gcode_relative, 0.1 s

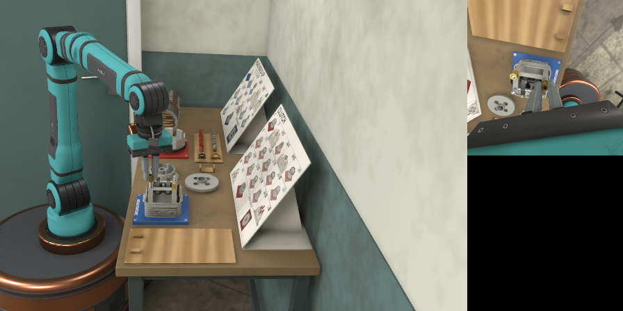R 342 -533 137, 0 0 -100, -96 -27 0, 13. Camera 265 -1710 776, 23 87 -44, 97 -22 7

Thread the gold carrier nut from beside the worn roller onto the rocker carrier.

G91 G1 X0.1 Y-0.1 Z-3.9 A0.0 B0.0 C0.0 S0.0
